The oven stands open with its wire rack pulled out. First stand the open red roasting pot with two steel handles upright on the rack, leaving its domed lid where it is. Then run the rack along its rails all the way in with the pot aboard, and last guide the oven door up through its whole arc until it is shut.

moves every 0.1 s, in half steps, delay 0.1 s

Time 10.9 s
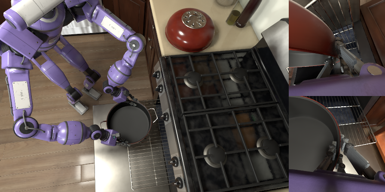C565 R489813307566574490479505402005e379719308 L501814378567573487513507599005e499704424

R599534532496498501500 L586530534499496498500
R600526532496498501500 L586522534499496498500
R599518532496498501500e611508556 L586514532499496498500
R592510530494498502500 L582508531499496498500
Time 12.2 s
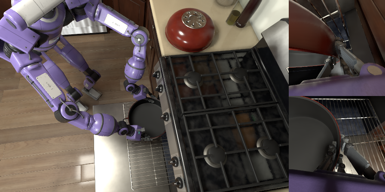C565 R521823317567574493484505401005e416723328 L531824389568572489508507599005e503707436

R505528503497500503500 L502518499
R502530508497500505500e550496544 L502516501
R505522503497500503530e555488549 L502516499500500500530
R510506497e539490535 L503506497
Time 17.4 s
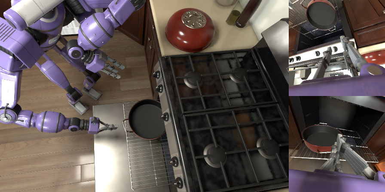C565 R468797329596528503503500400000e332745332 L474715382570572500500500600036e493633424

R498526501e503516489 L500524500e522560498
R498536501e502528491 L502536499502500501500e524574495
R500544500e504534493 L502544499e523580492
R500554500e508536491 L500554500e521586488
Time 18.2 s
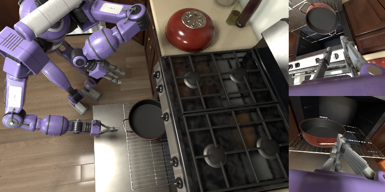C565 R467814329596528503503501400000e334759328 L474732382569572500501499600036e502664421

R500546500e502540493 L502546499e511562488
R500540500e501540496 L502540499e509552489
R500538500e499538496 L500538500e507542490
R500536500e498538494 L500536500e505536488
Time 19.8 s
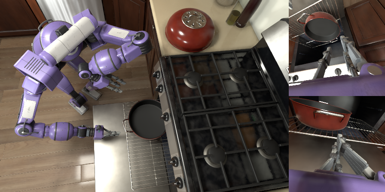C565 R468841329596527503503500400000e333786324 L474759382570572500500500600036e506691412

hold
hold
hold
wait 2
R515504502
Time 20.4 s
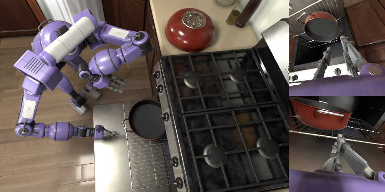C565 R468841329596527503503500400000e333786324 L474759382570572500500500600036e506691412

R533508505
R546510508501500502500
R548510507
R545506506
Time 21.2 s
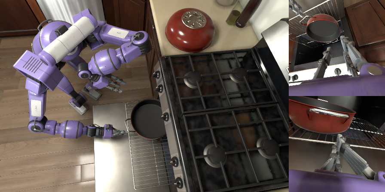C565 R488843332596528503504500400000e348801335 L474759382570572500500500600036e506691412

R606502514
R610502514
R610502514
R610504514
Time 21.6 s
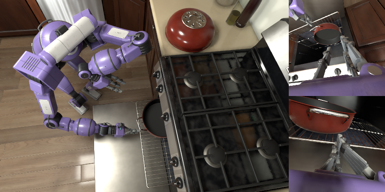C565 R510843335596528503504500400000e369809343 L474759382570572500500500600036e506691412

R610504514
R610504514
R610504513
R605504512
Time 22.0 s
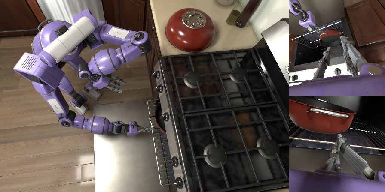C565 R533843338596528503504500400000e392807345 L474759382570572500500500600036e506691412

R597504512
R580506511
R560506508
R543506504501500502500
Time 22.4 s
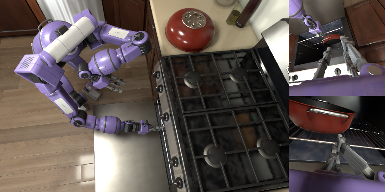C565 R550843340596527503503500400000e411798342 L474759382570572500500500600036e506691412

R534506503
R530506502
R525504501
R523504500
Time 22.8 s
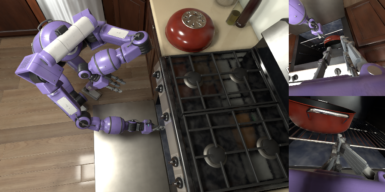C565 R553843341596528504504500400000e417792338 L473759382570572500500500600036e506691412

hold
hold
hold
hold
R499504498
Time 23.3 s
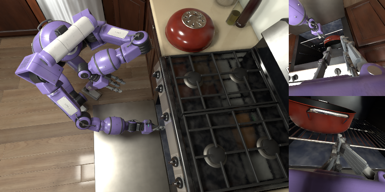C565 R553843341596528504504500400000e417791337 L474759382570572500500500600036e506692412

R472502496
R432502488
R401498474504504499540
R390498477510506497540
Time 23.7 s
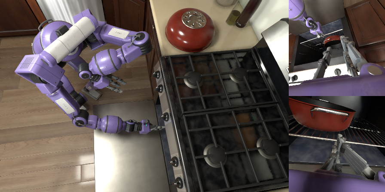C565 R547843340596529504504501400000e407802345 L474759382569572500500500600036e506692412

R389502484516506498540
R389504490524506497540
R390504492532508497540
R388506494534510496540
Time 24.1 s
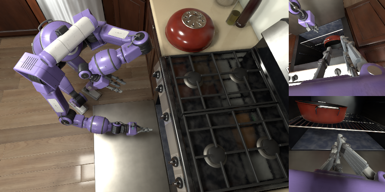C565 R520844337596527503499516401002e376811349 L474759382570572500500500600036e506691412

R389506496534510496533
R389508498536510496500e392486485
R391508498536510496500e396486498
R391506498536510496500e401492532
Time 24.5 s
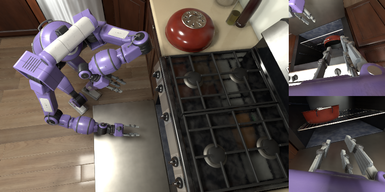C565 R496846336597525503492542409043e353810349 L474759382570572500500500600036e506692412

R389504496536508496500e407496562
R389506496535508498500e413496575
R391508496535510498500e421492572
R391508496536510496500e426486569
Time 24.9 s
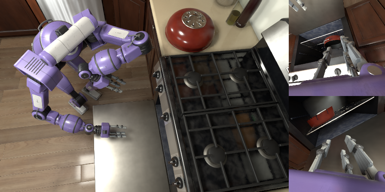C565 R472847335597523502487564424043e334808362 L474759382570572500500500600036e506692412

R391508496536510496500e431480563
R391508498534510496500e434474560
R391508496534510496500e439472555
R391508496537510498500e443470547
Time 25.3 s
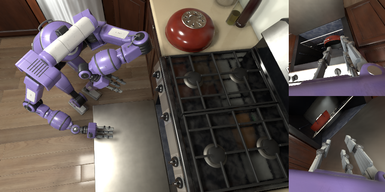C565 R448849334598520500483582445043e319803375 L474759382570572500500500600036e506692412

R391508496537510498500
R393508497534510496500
R393512497534510496500
R397526496535508498500
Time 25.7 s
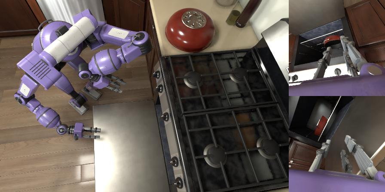C565 R424851333598519498482594471043e308795383 L474759382570572500500500600036e506692412

R406544498532508497500
R429568497526508497500
R454590500520506498500
R484602501511502501500
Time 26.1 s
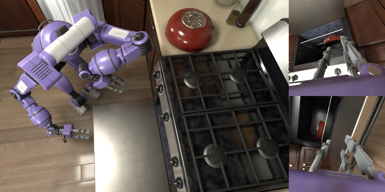C565 R405862333598517496483598494043e309796385 L474759382570572500500500600036e506692412

R505606503504500501500
R515602502
R518594503
R513572502
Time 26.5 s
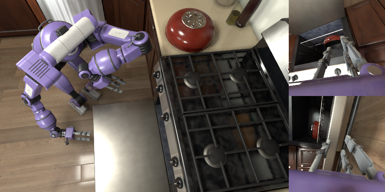C565 R406885333599516496484599497043e326807378 L474759382570572500500500600036e506692412

R509548502
R502526501
hold
hold
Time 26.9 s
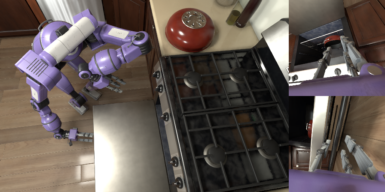C565 R408894333599517496483599497043e333810375 L474759382570572500500500600036e506692412

R500500500501500502500
hold
hold
R514504498
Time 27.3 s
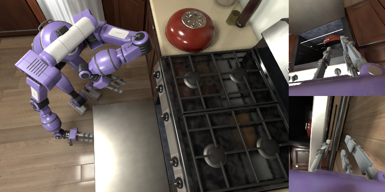C565 R408894334598518496482598498043e332810375 L474759382570572500500500600036e506692412

R532506497
R551510498
R562512499
R558508498
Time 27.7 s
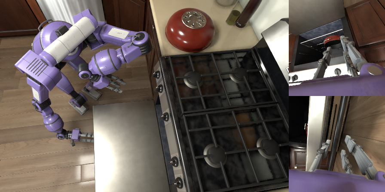C565 R416895333598518496482598498043e339812374 L474759382570572500500500600036e506692412

R547506497
R537504500
R529502500
R516500499
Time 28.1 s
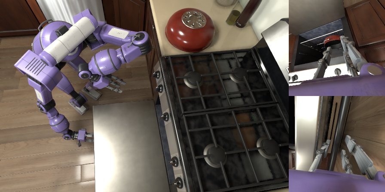C565 R426897333598518496482598498043e344813373 L474759382570572500500500600036e506692412

hold
hold
R498500501500500500460
R500500500500500500460
R499500498500500500460
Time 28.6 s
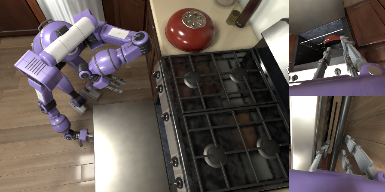C565 R427897333598518496482598497043e344814373 L474759382570572500500500600036e506692412

hold
R500500500500500500466
hold
hold
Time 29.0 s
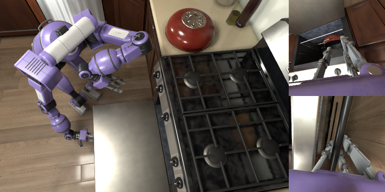C565 R427896333598517496483598497022e344814373 L474759382570572500500500600036e506692412

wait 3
R498500501 L500496500
R500488500e499484498 L500484500e497482505
R502470499e503466495 L498468501e494466510
R501450498e496452495 L497454503e494456514
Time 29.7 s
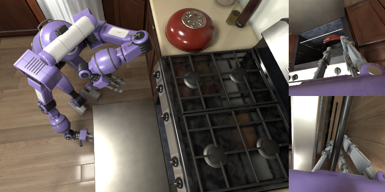C565 R427894333598519496481598497022e344810372 L474755382570572500500500600036e506688414

R504438499e491450496 L499448502e494454516
R506434498e491450496 L500448500e494456516
R508440498e500452492 L500452500e496460514
R508446498e507456490 L500456500e496460514
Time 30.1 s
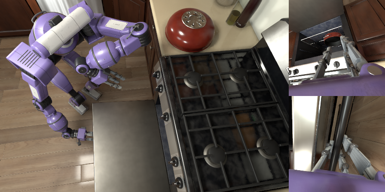C565 R427882332598520496480598498022e341798372 L474744382570572500500500600036e504678417

R508452498498500494500e514458490 L502460499e495462512
R506452498e514458490 L500462500e495464512
R506450498e508456491 L501460502e495464512
R504452499e510458491 L500460500e495464512
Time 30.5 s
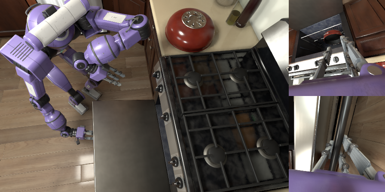C565 R427872333598519495481598498022e341789372 L474735382570572500500500600036e503669420

R502458499e516460489 L500466500e496468509
R500468500501498496500e527462484 L500476500e496472507
R498484501e525478485 L500490500
R496494501
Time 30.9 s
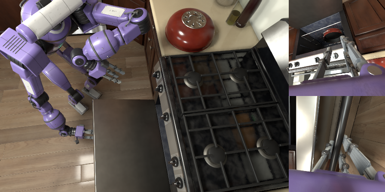C565 R428866333598518496482598498022e345781369 L474729382570572500500500600036e502663421

hold
hold
hold
R496482501
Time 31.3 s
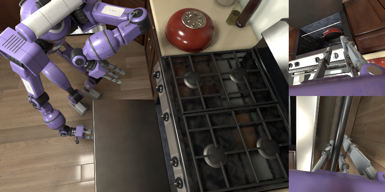C565 R428866333598518496482598498022e345781369 L474729382570572500500500600036e502664421

R501462502501498496500
R505434503
R511412503
R520398503500500494500
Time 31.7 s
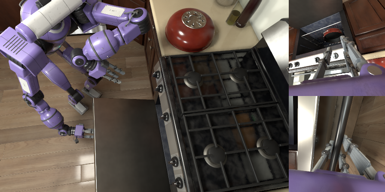C565 R429858333598518496482598498023e336780372 L474729382570572500500500600036e502664421

R526392505
R533390505
R539392506502498493500
R543396506502498491500
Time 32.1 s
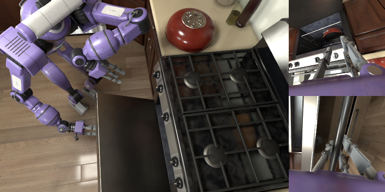C565 R436833334598517496482598497023e319773373 L474729382570572500500500600036e502663421

R545400506
R550402507502500493500
R556402507
R560404508502500493500
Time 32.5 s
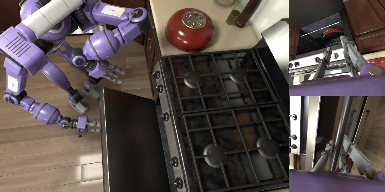C565 R448814336599516496484599497023e315769366 L474729382570572500500500600036e502663421

R565406509
R569412509502498493500
R572414511
R576418510502500493500
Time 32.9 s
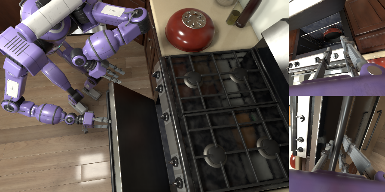C565 R462796338599515497485599497023e320766351 L474729382570572500500500600036e502663421

R580420511
R582424512502500493500
R584428511
R587432513502498493500
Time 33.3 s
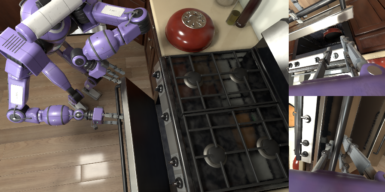C565 R478783340599513496487599498023e331764339 L474729382570572500500500600036e502663421

R589436512
R593440513
R595444513502500493500
R598448514
